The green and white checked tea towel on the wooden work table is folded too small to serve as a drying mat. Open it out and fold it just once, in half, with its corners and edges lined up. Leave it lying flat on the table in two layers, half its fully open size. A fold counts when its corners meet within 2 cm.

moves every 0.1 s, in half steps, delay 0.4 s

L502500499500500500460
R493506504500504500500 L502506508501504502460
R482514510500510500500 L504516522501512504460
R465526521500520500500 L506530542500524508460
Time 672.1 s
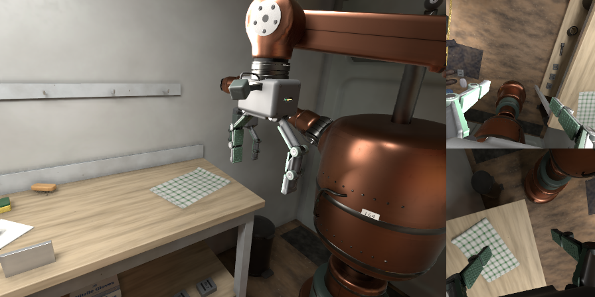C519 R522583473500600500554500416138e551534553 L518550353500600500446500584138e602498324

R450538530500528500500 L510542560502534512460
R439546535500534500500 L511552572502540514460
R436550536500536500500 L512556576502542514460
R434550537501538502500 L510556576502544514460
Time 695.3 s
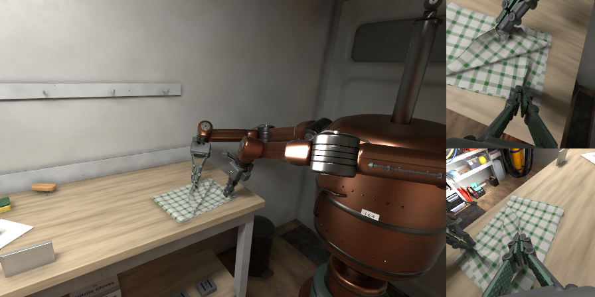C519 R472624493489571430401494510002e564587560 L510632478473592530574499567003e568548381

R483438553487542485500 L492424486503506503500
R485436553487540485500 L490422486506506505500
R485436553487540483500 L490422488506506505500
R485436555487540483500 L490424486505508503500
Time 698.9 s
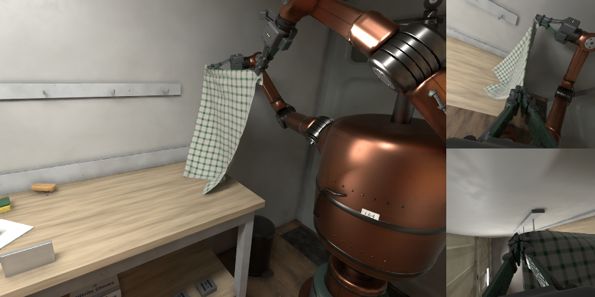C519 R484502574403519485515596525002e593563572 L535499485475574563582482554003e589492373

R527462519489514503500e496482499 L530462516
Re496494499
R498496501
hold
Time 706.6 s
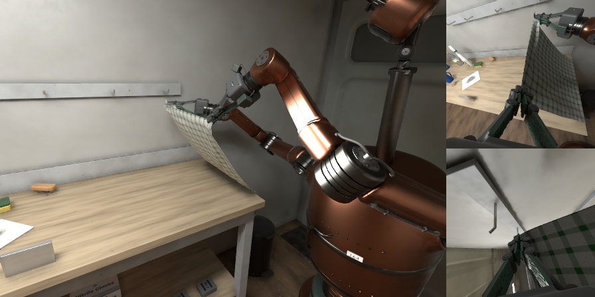C519 R437548540400491499491600500002e571601564 L491544452438568538576541550003e566551361

R409578440501498489500e433470470 L410582435486498517500
R411580441501498489500e431468466 L412584437487498519500
R416582442500498487500e433462464 L415588438487498519500
R417584446500500487500e429458459 L417590439487498519500
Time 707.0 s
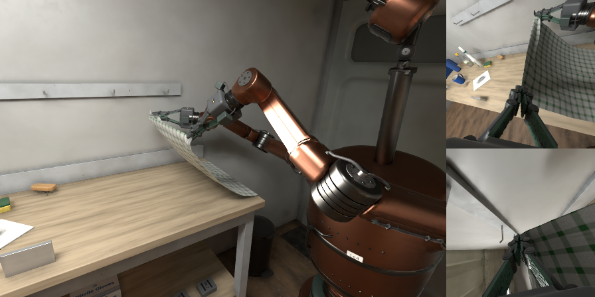C519 R419561528400497496497600500002e559597560 L473557440431566531571553546002e564559356

R421586446500500487500e432452456 L421592444487500521500
R424590450500500487500 L426596447487500521500
R430586454500500485500 L431594450487500521500
R436578461500500487500 L436586454489500518500
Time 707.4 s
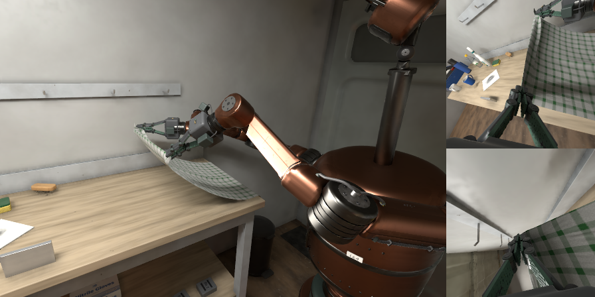C519 R403575517400503495503600501002e547592555 L458572430425561525565563542003e562569352

R442574465500502487500e438538452 L442582459489500518500e498540494
R438580460500500487500e434568447 L439588456489500520500e499564498
R429590452500500485500 L431596450487498521500
R423598446502500485500 L428606447487500521500
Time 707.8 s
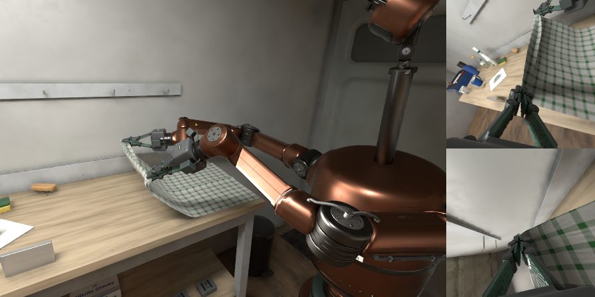C519 R389590508401510494510599501002e535585547 L444588421418554521557573537002e561580349

R423596446502500485500 L425602445487500521500
R426592447502500485500 L430600448488500522500
R433584451500500487500 L435592451487498521500
R441574457501500489500 L446580458489498518500
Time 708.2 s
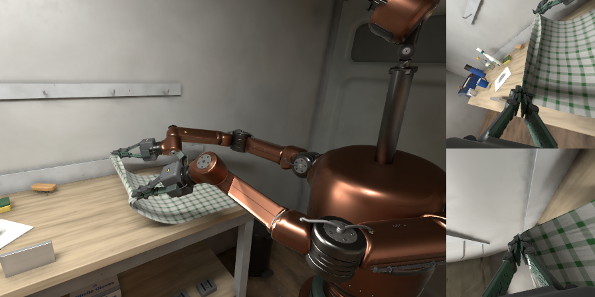C519 R379604503402518495518598501002e525593538 L434603414413546518549581532002e561591349

R459552468500500494500 L462556470493498512500
R478526484 L482528482496500507500
L495508489
hold
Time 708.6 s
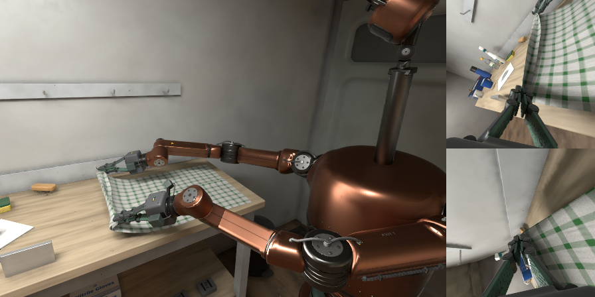C519 R366620494404526495526596502002e513604523 L421620406408536516539588525002e561603355

hold
R502498499
hold
hold
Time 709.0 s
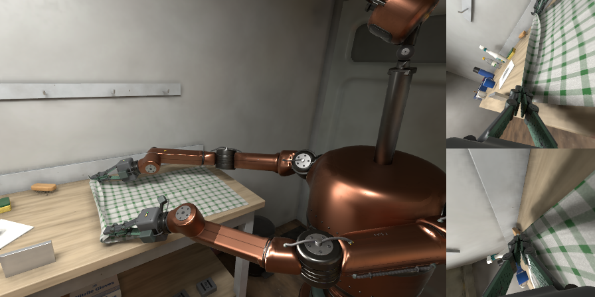C519 R360627490404529495529596502002e508607515 L416627403406532515535591522002e562608362

hold
hold
R516482510 L514480504505498494500
R534464523 L529462514507496488500
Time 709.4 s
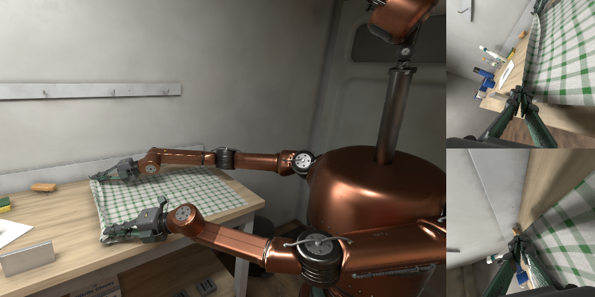C519 R360627490404529495529596502002e508607515 L416628403406532515535591522002e562608362

R560440540499498502500e548454584 L550432529512496478500
R580424551 L566418539514496471500
R588416557499496504500 L574406545517496466500
R590416556 L578408545517496466500e494412475
R584420552501496504500e577380575 L574412545515496466500e497414490
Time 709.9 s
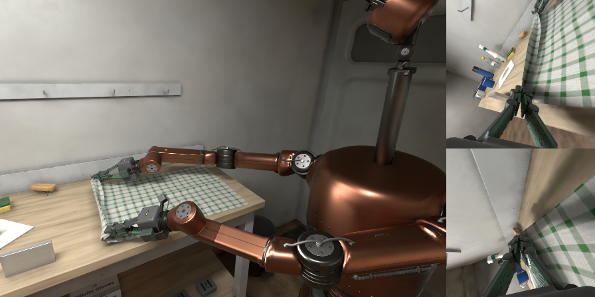C519 R362625491404529495529596502002e510606518 L417626403407534515537590524002e561606359

R577424548e573340549 L568418540514496469500e498420501
R571430541501498502500e564302512 L561424536512498471500e499428511
R562440534501498502500e553290474 L555432531513498473500
R558448526e547320461 L550438527511496476500
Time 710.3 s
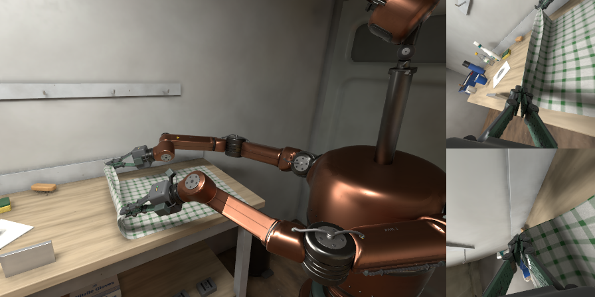C519 R376612500404527493526596502002e521594535 L429611411414548517551580533002e561594353

R557452529500498500500e549368469 L547442525510496478500
R560450538e558410491 L546442528510496478500
R561448544500500500500e564434506 L550440533510498478500
R563444544500500500500e568446511 L552436533512498478500
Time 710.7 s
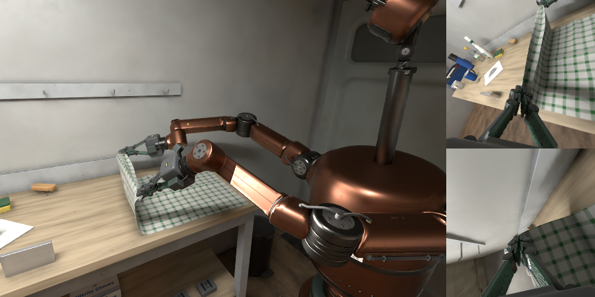C519 R388600508403524492524597502002e533564540 L440598418423560520563567539002e560582353

R571436548501498502500 L559426537513498473500
R583430552499498502500 L566420541516496468500
R593436560499496502500 L580424549516496464500
R600454562499496502500e596444500 L587444553518496461500
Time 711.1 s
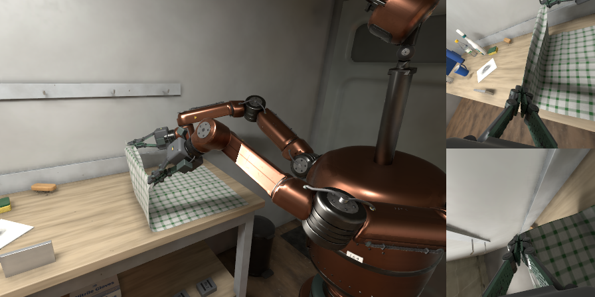C519 R397591513403523490523597503002e541546537 L448589423431569522570556544002e561573356

R600492562500494500500 L591488554517498459500
R596526561500494500500 L589528553517498459500
R593554558501492498500 L589560553516500457500
R592568556501492498500 L588574551516500457500
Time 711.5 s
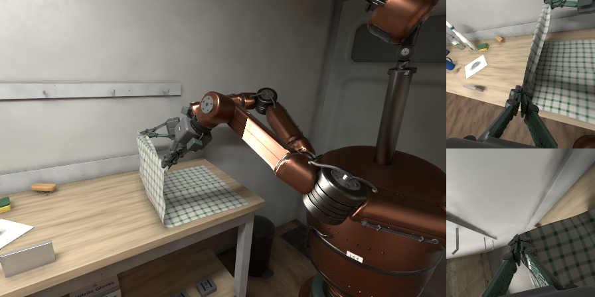C519 R410580521403522489522598503002e556537538 L458576430443577528577539550002e562562363

R592572556501492498500 L588576551516500457500e489544491
R594574555499492496500 L590580550516500457500
R593576553501492496500 L588580549517500459500
R591576552501492496500 L585582547517500459500
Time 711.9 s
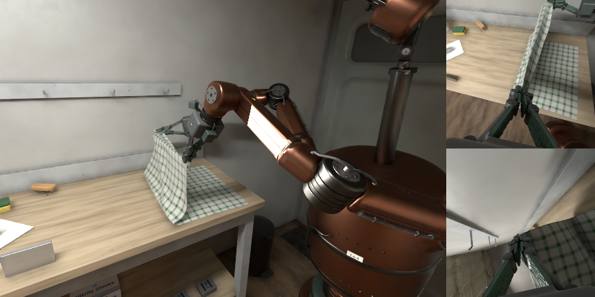C519 R426582531404522485521598504002e570532540 L473577439462585536583515554002e563561366

R583574548501492498500e528514517 L578578543516502464500
R574572545499494498500 L570576538515502466500
R568572538499494498500e505510511 L562574534514502471500
R565572535e484500501 L559576530515502473500
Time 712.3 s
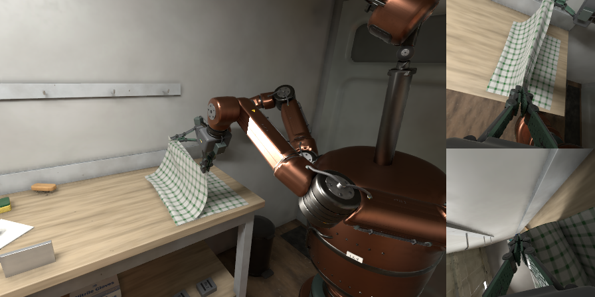C519 R442594541405523481523597505002e579534543 L488590448483588544583489554002e561570364

R565572535501494498500e466494491 L557578529515502473500
R563572537e456496492 L557576529513502473500
R563572537501494498500e455506497 L557576531513502473500
R561570536e452512500 L555572529513502475500
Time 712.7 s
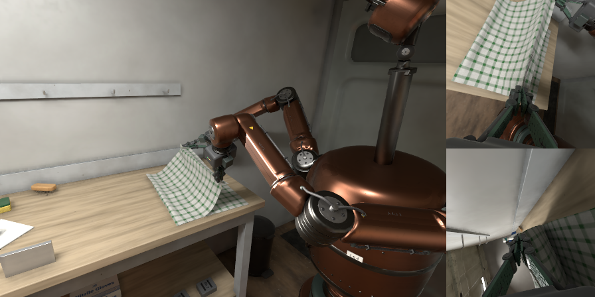C519 R455606548406524477523597506002e583536545 L501603455500585552579468552002e559582362

R553558530501496498500e461516503 L547564524513502479500
R540544523 L537548518509502483500
R525526513500498500500 L522528510
L512512505
